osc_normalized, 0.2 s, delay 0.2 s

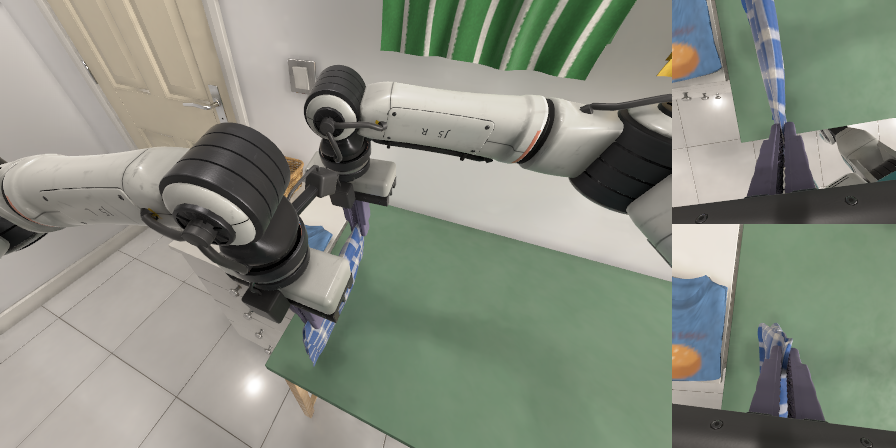R 493 -47 994, 19 -18 -96, -42 -90 9, 8. L 310 34 993, 11 -13 -99, -41 -91 7, 4. Base. Head 0 45. Camera 151 0 1343, 71 0 -71, 0 -100 0

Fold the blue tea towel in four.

[0.000, 0.000, 0.000, 0.000, 0.000, 0.000, 0.93, 0.000, 0.000, 0.000, 0.000, 0.000, 0.000, 1.00, 0.000, 0.000, 0.000, 0.000, 0.000]
